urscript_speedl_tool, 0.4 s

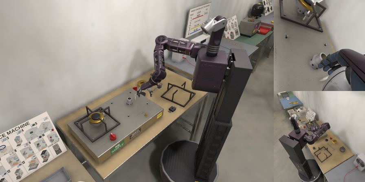R 57 857 1059, 0 100 2, -100 0 1, 74, tips 12 -5 104, 17 81 106, 3 84 105, -10 82 103, -24 82 89. Base. Camera 1030, 0 61 79, 100 0 0

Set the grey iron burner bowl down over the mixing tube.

speedl(in_tool([-0.150, 0.002, 0.011, 0.10, -0.01, -0.33]), a=5)
rq_move(142)
set_thumb([0.000, 0.041, 0.000])
set_index([0.000, -0.036, 0.000])
set_middle([0.000, -0.036, 0.001])
set_ring([0.000, -0.032, 0.000])
set_little([0.001, -0.031, 0.003])
set_base([0.000, 0.000, 0.000])
